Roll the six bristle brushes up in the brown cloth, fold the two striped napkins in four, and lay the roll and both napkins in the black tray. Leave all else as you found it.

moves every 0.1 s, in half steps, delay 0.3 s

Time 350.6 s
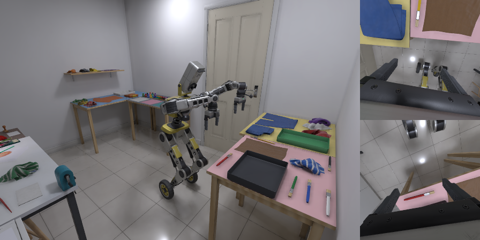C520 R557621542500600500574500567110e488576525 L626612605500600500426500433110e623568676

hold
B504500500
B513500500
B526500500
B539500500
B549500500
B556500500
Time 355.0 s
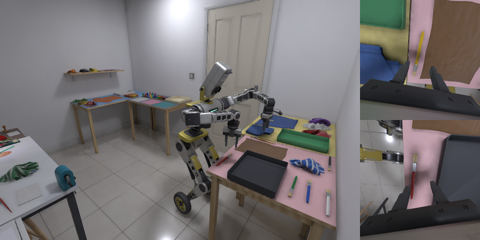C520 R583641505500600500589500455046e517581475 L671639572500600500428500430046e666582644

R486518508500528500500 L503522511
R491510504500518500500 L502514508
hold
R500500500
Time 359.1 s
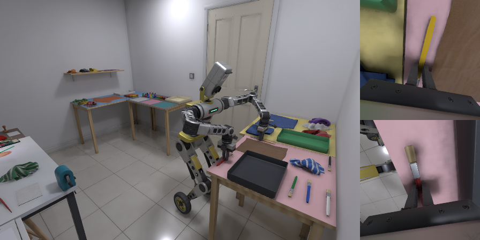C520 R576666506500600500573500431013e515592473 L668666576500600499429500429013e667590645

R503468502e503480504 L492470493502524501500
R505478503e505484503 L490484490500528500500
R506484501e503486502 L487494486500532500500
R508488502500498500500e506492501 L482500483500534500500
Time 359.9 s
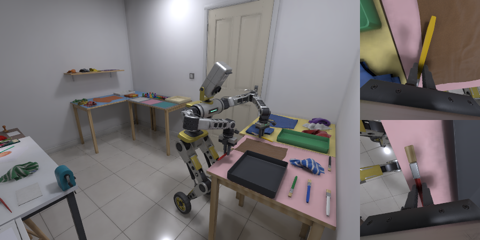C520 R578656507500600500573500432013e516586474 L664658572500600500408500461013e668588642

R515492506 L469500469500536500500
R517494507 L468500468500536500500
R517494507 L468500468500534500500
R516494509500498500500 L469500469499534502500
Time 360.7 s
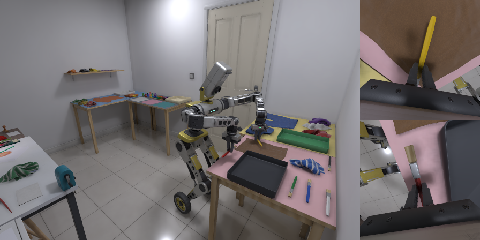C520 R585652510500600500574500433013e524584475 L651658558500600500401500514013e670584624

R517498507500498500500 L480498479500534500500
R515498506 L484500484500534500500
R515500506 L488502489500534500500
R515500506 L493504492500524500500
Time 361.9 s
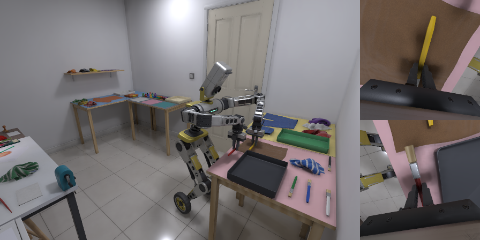C520 R595651514499600500575500434013e535584478 L642664549500600500423500564013e670587612

L500500500
hold
hold
L500500500500500500513
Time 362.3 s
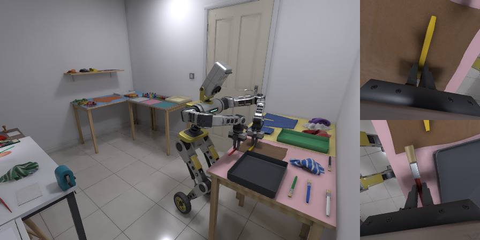C520 R596652514500600500575500434013e535584478 L642665549500600500424500565013e670587611

hold
hold
hold
hold
hold
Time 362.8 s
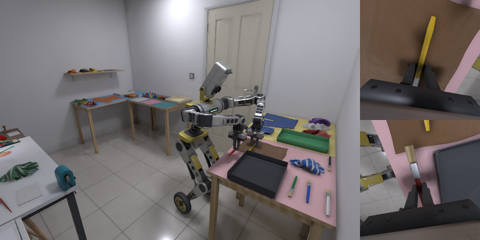C520 R595651514500600500575500434013e535584478 L642665549500600500424500565026e670587611

hold
R502500501 L500482500
R504500500 L502464501
R508498502 L504458500
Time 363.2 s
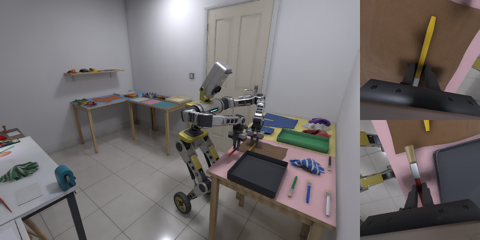C520 R595651514500600500575500434013e535584478 L642665549500600500424500565026e670587611

R510500503 L506460501500500500503
R513500505 L521462500498502499500
R517500507 L537464503497502496500
R524500511 L560464504494500494500e498484536
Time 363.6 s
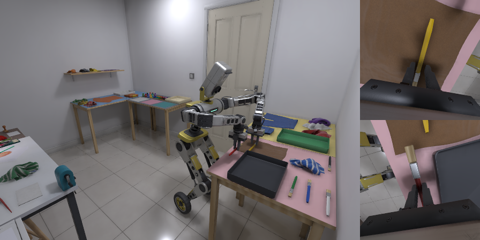C520 R597651514500600500576500434013e536584478 L643658549500600500424500565027e669584614

R531500515 L579464506494500494500
R535500520 L595464503497500494500
R539502520 L601468500497500494504
R543502522 L600470497497502494500
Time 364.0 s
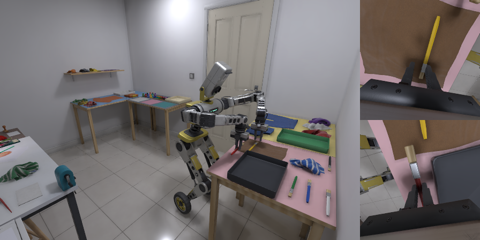C520 R601651516499600500575500434013e542584480 L653650550503600497425505566029e669581621

R545500526e544496525 L595470494495502493500
R547500526 L579474487495500493500
R549502527 L562476480494500494500
R558504532 L543480472497502494500
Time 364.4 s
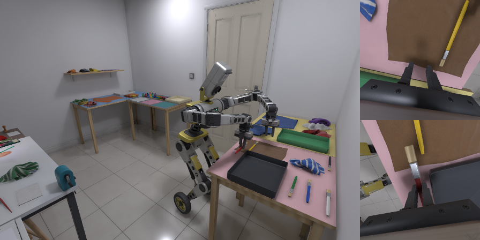C520 R610652521499600500575501434013e551584485 L675643549507600494426510566033e669582625

R568506538 L532482468497502494500e497488473
R577510546 L525482464497504494500e496488470
R583514552 L523482463495504493500e497492469
R583516552 L522486464495502493500e496494470
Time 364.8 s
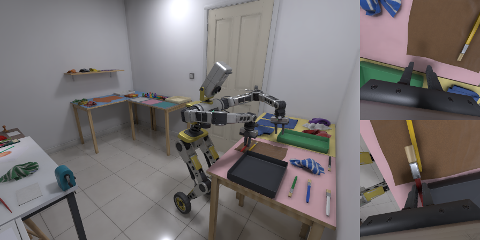C520 R622652528499600500575501434013e563586493 L687637544512599491427515566033e669580620

R576518548 L520488468496502495500
R559518538 L516488472496504495500
R541520525 L510490478497504494500
R523520513 L507492483497502494500
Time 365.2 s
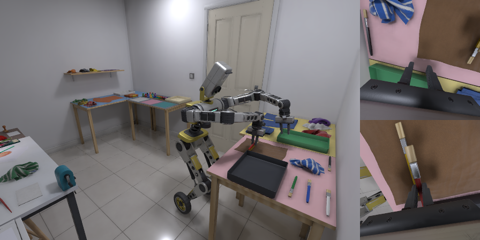C520 R640655539499600500575501434013e578591510 L693634537516598487429520567033e668579613

R509520505 L505494487497502496500
R502520501 L506496490
R500522500 L505496491498502499500
R500522500 L504496493497502496500
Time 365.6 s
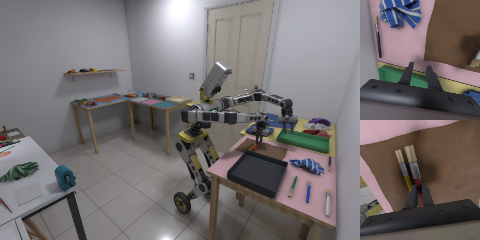C520 R648660544499600500575500434013e582595517 L695632532519597484432525569033e668579611

R500520500
R500512500 L501498498
R500504500
hold
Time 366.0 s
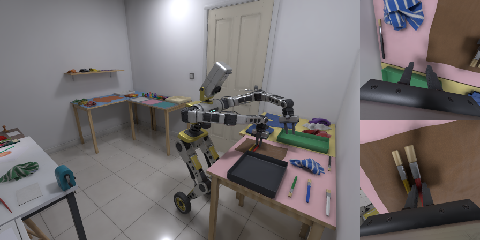C520 R648664544499600500575500434013e582598518 L696631530521596483433527569033e667579610

R500500500
R500500500500500500510
hold
R500500500
hold
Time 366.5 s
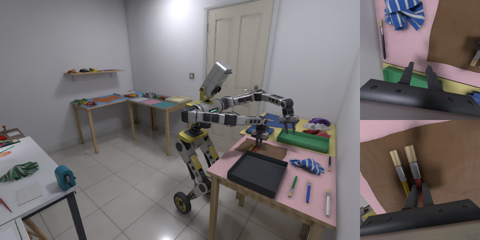C520 R648666544500600500575500434015e582598518 L696631530521596483433527569033e667579610

hold
R500480500
R499462497
R497458496
R495462493500500500503
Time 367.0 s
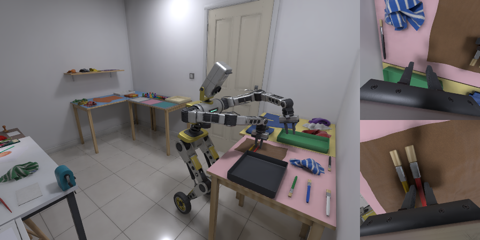C520 R648664544500600500576500434023e582597518 L696631530521596483433527569033e667579610

R490464485
R482466474500504500503
R473470457
R464472445500504500503
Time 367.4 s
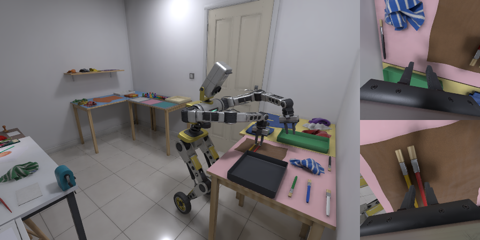C520 R647655542500600500576500434026e581592515 L696631530521596483433527569033e667579610

R458474435500504500500
R455476429502504501503
R453480428502504501500
R452482430500504500500
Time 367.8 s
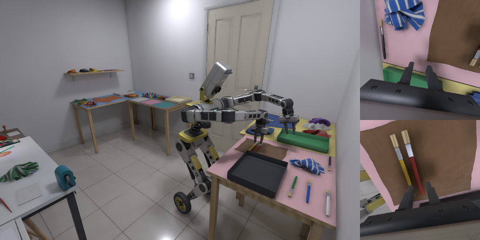C520 R639649531500600499573499432031e573587503 L696631530521596483433527569033e667579610

R454486431499504502500
R458490433499504502500
R458492433500504500500
R456492432500504500500
